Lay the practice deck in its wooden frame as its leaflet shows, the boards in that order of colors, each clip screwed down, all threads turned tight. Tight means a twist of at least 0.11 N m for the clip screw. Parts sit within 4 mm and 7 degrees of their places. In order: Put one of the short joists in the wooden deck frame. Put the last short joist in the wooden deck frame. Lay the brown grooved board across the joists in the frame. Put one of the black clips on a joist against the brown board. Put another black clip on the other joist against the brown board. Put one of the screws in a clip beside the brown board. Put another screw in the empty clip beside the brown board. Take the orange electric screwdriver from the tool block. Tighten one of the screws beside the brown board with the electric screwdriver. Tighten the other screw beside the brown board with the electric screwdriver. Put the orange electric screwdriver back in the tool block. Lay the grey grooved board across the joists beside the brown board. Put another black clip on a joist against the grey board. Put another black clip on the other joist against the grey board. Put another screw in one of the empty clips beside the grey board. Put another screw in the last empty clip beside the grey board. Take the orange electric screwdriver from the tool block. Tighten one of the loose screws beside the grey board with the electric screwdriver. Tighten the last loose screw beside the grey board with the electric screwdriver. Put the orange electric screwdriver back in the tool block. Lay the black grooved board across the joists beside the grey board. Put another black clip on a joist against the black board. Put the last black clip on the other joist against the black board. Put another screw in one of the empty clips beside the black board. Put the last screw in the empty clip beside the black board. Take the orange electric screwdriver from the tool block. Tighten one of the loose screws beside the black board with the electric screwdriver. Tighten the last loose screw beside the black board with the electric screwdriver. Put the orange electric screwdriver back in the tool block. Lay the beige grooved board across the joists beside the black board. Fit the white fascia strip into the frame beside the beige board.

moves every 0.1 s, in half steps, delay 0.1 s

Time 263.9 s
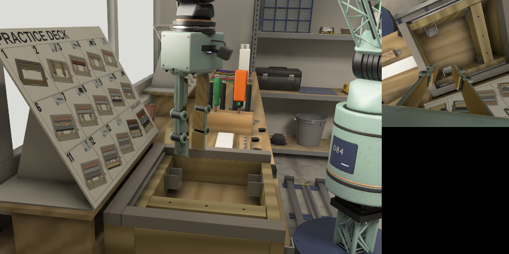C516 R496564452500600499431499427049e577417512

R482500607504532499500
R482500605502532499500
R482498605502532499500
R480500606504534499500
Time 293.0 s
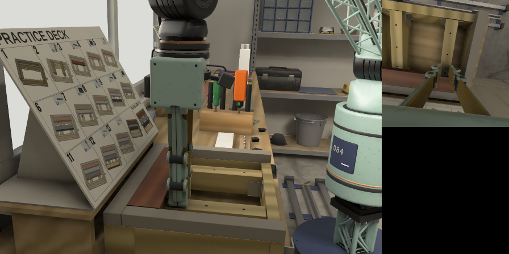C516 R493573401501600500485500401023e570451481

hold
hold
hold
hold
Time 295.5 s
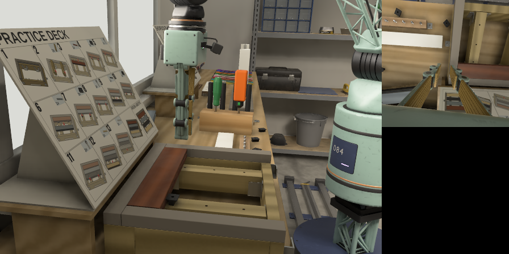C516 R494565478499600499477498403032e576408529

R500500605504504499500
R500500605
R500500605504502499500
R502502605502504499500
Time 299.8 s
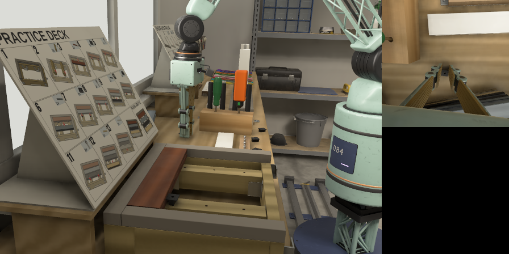C516 R496584549499600500468500405023e567405563

R506428438500496498500
R510432422500496498500
R507444415500496498500
R508460412499494498500
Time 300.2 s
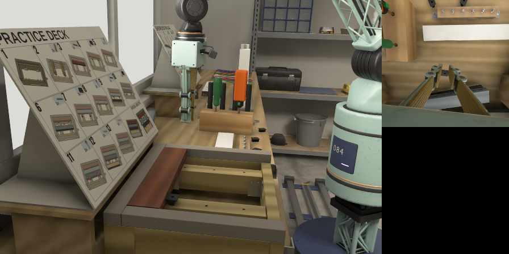C516 R497569534499600501471501404023e576399556

R507470407
R508482401496496499500
R510492396496494499500
R511500392498494500500
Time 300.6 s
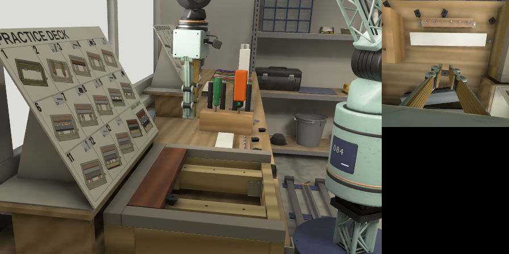C516 R499564512500600501475501403023e579400545

R509502391498496500500
R509504391496496499500
R511502392496496501500
R510500394496494501500
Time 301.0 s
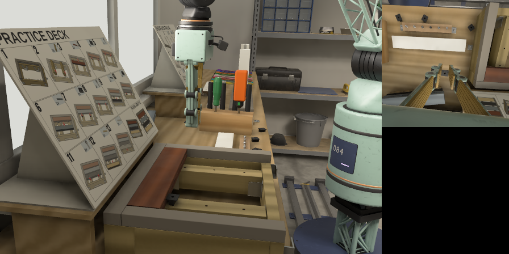C516 R501564492500600502477502403023e580404532

R510502394
R508502393496496499500
R511502392496494499500
R509502391
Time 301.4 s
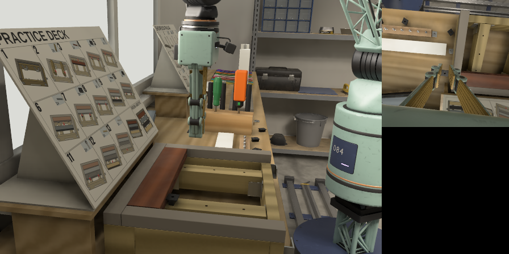C516 R503564468500600501481501402023e580410519

R510504394498496501500
R508512401498496501500
R507522415496496501500
R503528449
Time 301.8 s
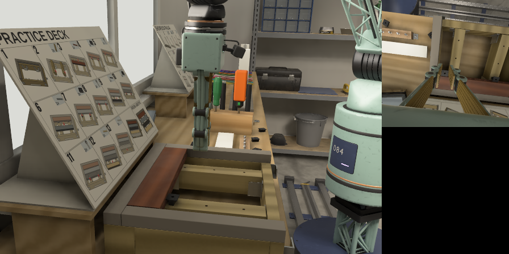C516 R505567444500600502484502401023e580417507

R502530484
R498524501
R497516503
hold
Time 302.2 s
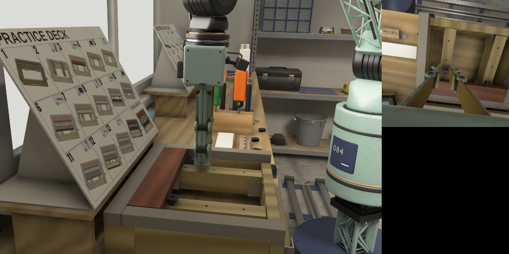C516 R505571442500600500484500401023e579420505

hold
hold
hold
R498502500
R494504501500498500500
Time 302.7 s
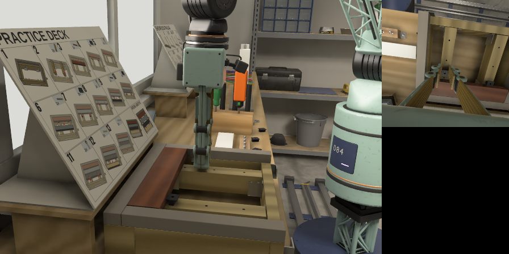C516 R505572442500600500485500401023e578420505

R487506501
R485506503
R483506502
R483504502
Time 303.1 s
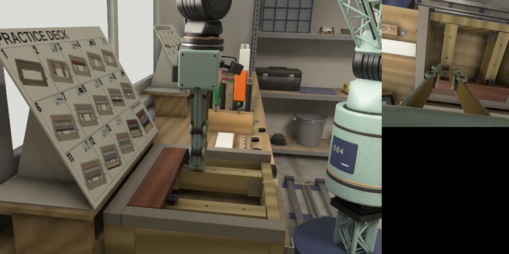C516 R501573442500600500485500401023e576422505

R485502503
R487502503
R489500502
R494500501500500500510
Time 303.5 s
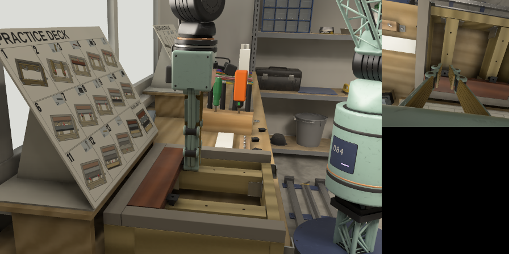C516 R499573443500600500485500401023e575423505

R498500500500500500509
R498500500
hold
hold
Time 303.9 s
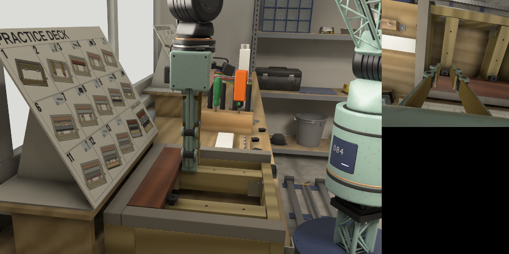C516 R499573443500600500485500401032e574423505

hold
R500482500
R503462503
R514454518
R529464535
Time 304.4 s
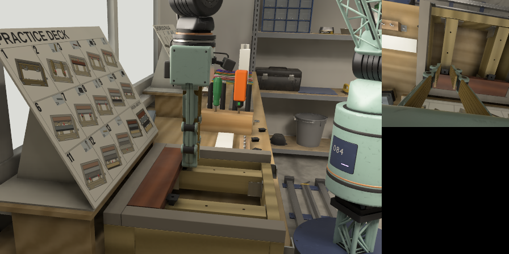C516 R499568443500600500485500401032e577419508

R547480556
R560492569
R564502576
R566502577502500499485
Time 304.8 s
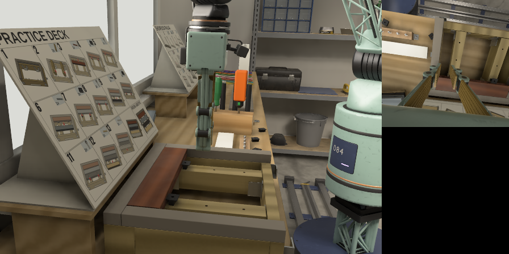C516 R510565456499600499485499401032e585407517

R566502577
R566500577
R564502576
R565504574
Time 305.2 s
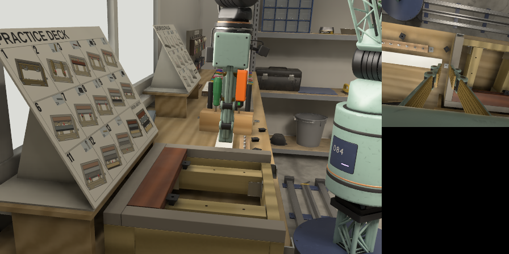C516 R526565475498600499485498401017e594397526

R561514572
R557526566
R545544554
R534552541
